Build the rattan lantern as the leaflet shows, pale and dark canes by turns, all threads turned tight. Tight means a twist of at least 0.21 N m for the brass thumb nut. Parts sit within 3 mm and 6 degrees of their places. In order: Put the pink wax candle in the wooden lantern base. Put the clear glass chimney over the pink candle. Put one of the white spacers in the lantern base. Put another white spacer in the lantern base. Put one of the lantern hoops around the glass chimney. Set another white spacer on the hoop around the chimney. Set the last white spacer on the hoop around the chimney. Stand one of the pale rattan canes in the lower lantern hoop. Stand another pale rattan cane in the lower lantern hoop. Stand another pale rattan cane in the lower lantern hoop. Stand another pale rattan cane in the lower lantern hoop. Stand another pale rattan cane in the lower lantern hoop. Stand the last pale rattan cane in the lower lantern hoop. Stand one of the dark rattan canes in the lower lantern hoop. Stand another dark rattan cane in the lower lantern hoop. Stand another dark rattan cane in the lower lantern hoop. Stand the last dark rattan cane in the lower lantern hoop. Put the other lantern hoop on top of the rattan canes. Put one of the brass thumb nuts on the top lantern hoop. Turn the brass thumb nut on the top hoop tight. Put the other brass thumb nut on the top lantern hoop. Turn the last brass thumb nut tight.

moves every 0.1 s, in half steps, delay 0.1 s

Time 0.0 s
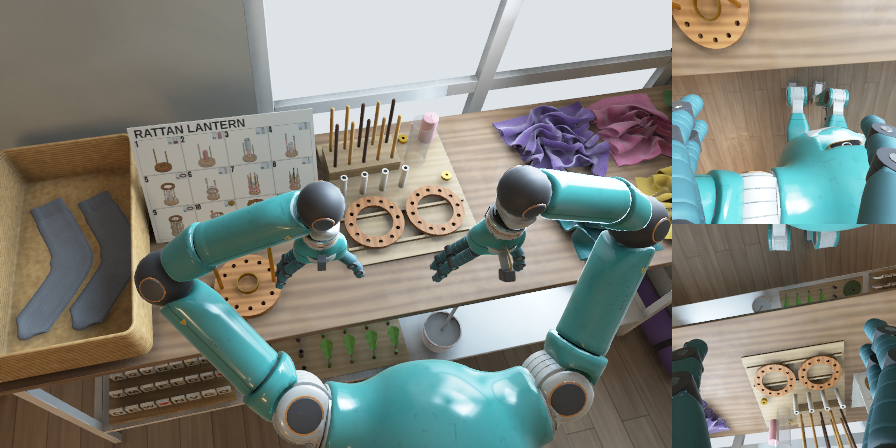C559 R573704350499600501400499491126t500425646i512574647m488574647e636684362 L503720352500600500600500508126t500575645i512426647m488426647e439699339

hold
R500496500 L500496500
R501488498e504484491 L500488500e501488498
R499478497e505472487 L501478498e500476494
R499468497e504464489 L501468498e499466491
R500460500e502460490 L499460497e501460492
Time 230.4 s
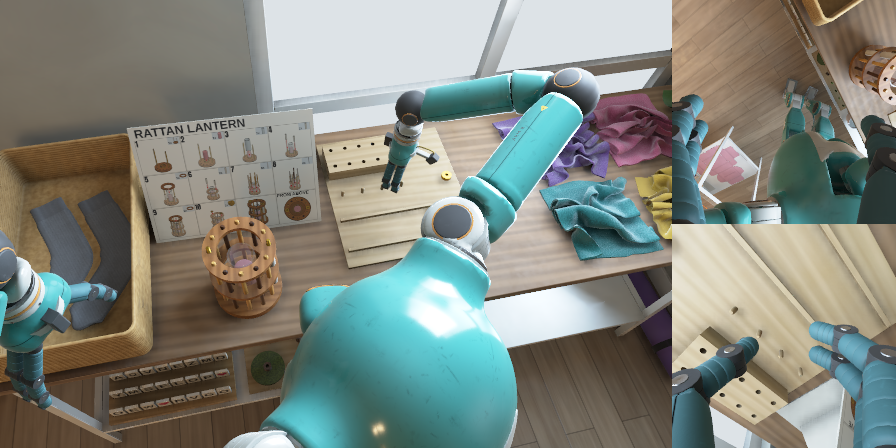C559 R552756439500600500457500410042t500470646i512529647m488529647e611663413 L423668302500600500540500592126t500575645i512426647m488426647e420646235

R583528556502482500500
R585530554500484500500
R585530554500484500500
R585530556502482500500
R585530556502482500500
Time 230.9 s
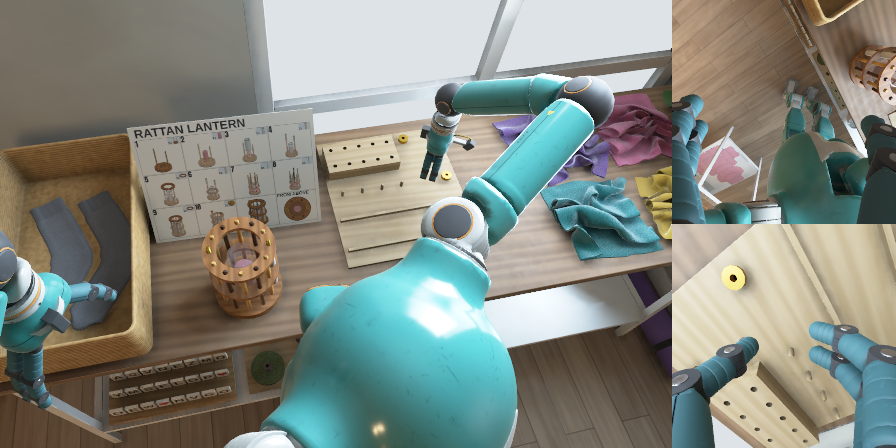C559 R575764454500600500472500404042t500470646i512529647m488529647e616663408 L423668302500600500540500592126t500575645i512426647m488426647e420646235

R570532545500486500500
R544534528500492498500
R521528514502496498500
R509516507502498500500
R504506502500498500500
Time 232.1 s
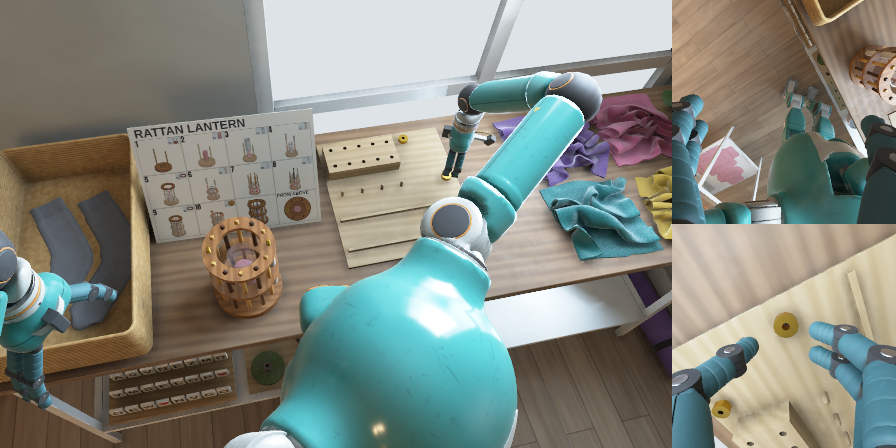C559 R589773463500600501481501402042t500470646i512529647m488529647e612665413 L423668302500600500540500592126t500575645i512426647m488426647e420646235

R500538500t500503500i500497500m500497500
R498534500t500504500m500497500
R500532500t500501500m500499500
R500528500
R500516498
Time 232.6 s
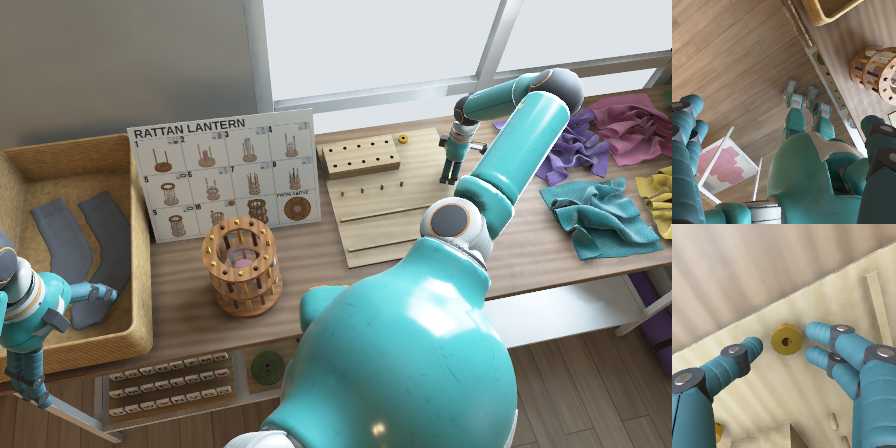C559 R589783463500600500481500402035t500473645i512526647m488526646e607667418 L423668302500600500540500592126t500575645i512426647m488426647e420646235

hold
hold
Rt500504500i500496500m500496500
Ri500495500
Rt500504500i500495500m500496500
Rt500504500i500495500m500496500
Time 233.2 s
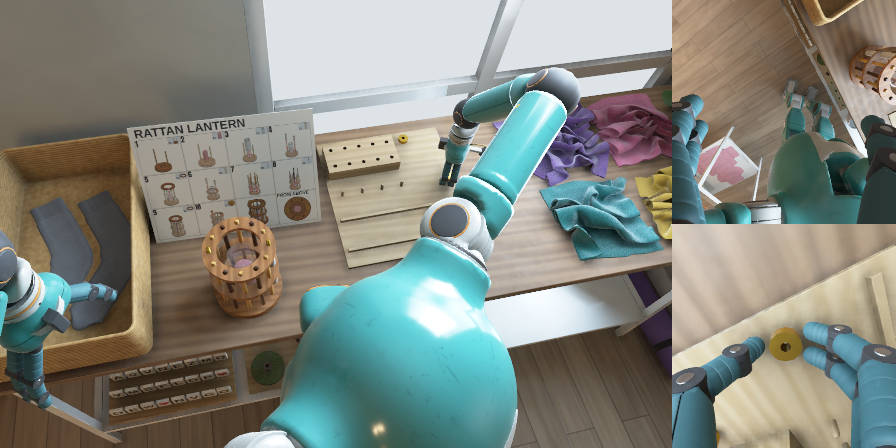C559 R589784463500600501481501402030t500476645i512523647m488523646e606668419 L423668302500600500540500592126t500575645i512426647m488426647e420646235

Rt500504500i500495500m500496500
Rt500504500i500495500m500496500
Rt500499500i500498500m500496500
Rt500501500m500499500
Rt500506498i500496498m500497499
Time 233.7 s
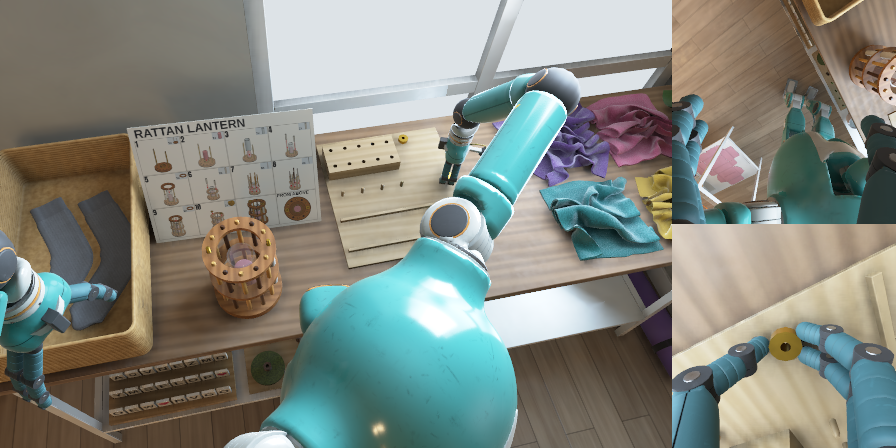C559 R589784463500600501481501402022t500479646i512518647m488519647e606668419 L423668302500600500540500592126t500575645i512426647m488426647e420646235

Rt500511496i500493497m500495498
R500496500t500508497i500495498m500496498
R496470498i500494499m500495499
R487444493500498500500m500495498
R464434478500492500500i500494498
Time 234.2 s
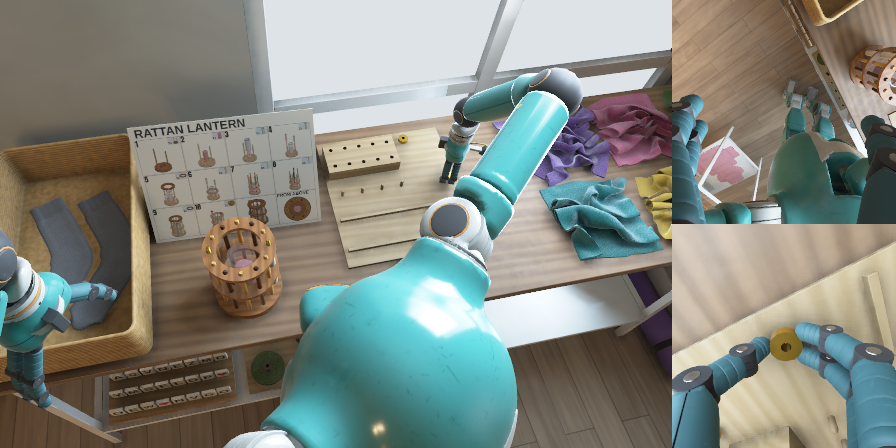C559 R589782463500600501481500402020t500481645i512518646m488519646e608667417 L423668302500600500540500592126t500575645i512426647m488426647e420646235

R439438464500486500500t500507498m500494498
R424452455500484500500t500508497i500493497m500494498
R418466450500482500500t500509497i500492497m500493498
R417470448498480500500t500510497
R415470448498480500500
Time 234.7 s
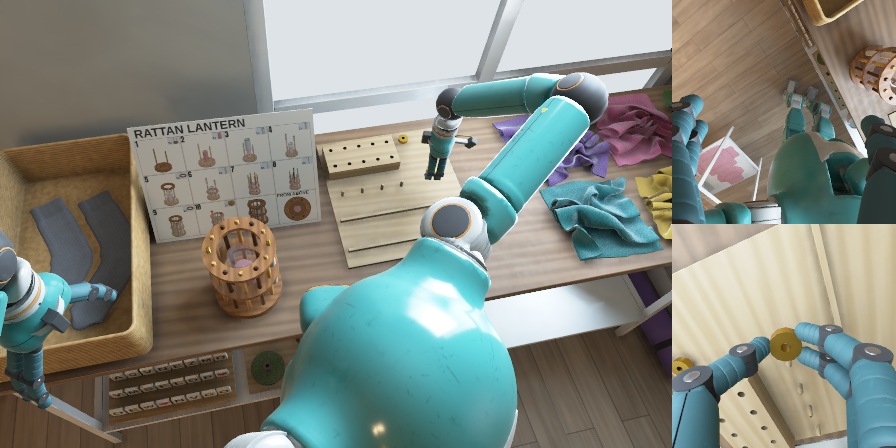C559 R572767453500600501493501400020t500481645i512517646m488518646e614663411 L423668302500600500540500592126t500575645i512426647m488426647e420646235

R413470448500482500500m500493498
R415472448500482502500
R415472448498480502500
R415470448498480500500
R416470450500482500500
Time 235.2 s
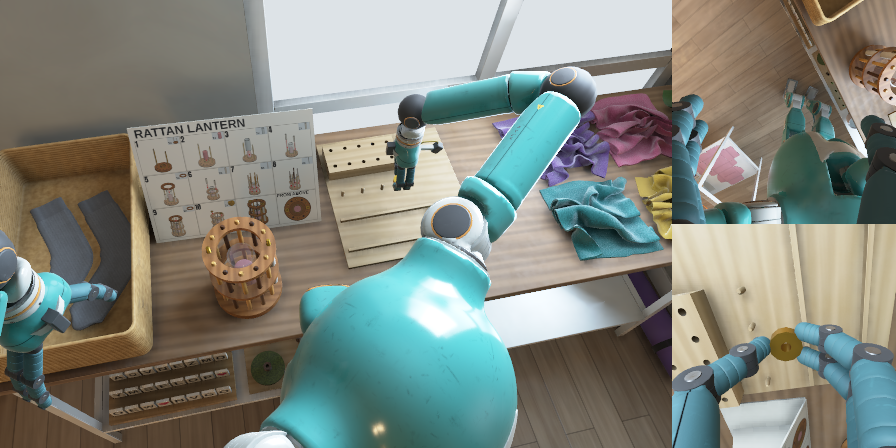C559 R549759439500600501512501401019t500481645i512517646m488518646e609663415 L423668302500600500540500592126t500575645i512426647m488426647e420646235

R417470448500482500500
R415470448498482500500
R415470448498482500500
R415470448500480500500
R414470450500480502500
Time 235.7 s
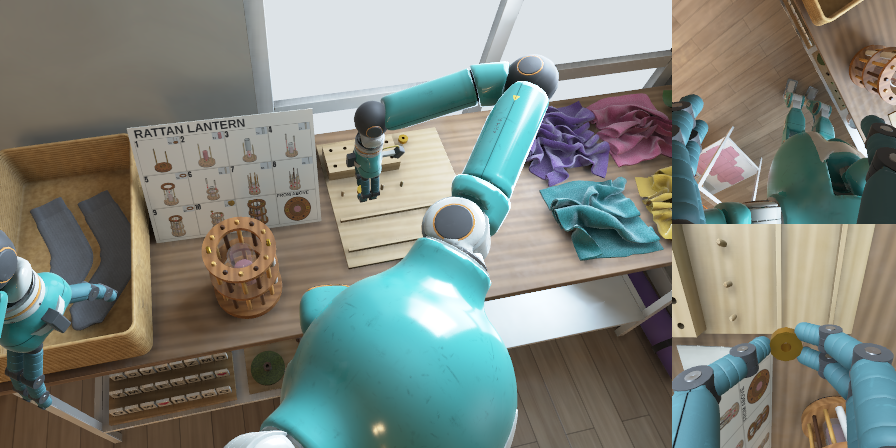C559 R525750424500600501529501404019t500481645i512517646m488518646e594666425 L423668302500600500540500592126t500575645i512426647m488426647e420646235

R414470450498482502500e411496528
R416470450498482500500
R415470448500480500500
R417474446500482500500
R414468450500482502500
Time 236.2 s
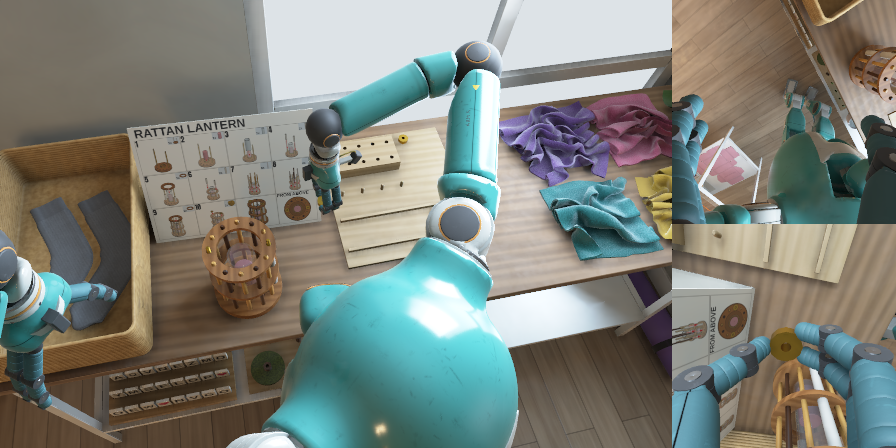C559 R501742410500600501546501411019t500481645i512517646m488518646e569666433 L423668302500600500540500592126t500575645i512426647m488426647e421645235

R416468450500480502500e400486495
R415470448500480500500
R415470448500482500500
R414466450500482502500
R416472450500482500500
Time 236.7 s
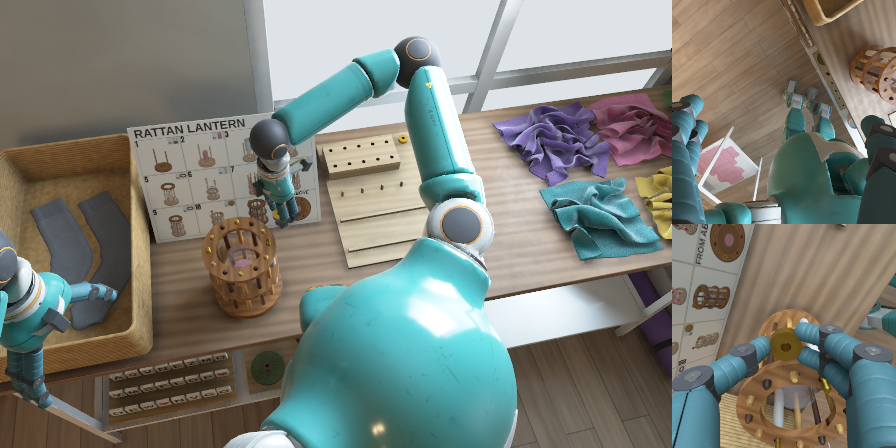C559 R477733396500600501562501421019t500481645i512517646m488518646e541664431 L423668302500600500540500592126t500575645i512426647m488426647e420646235

R417472448500480500500e409490461
R417470448500480502500e416488456
R417468448500482502500e420490452
R420474452500482502500e424496451
R439490462500486500500e442502458
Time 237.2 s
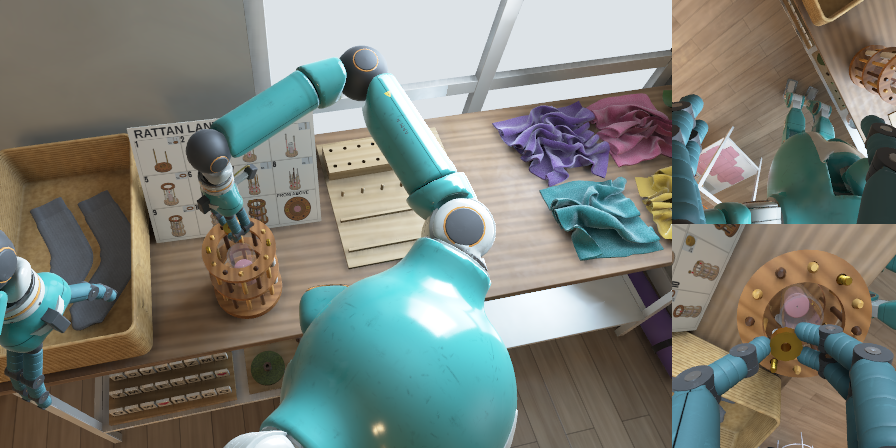C559 R454725381500600501575501434019t500481645i512517646m488518646e517661420 L423668302500600500540500592126t500575645i512426647m488426647e420646235

R462502476500492500500
R479506488500496502500
R492506497
R498502500t500508497i500494498m500494498
R498500500t500507498i500495499m500495499
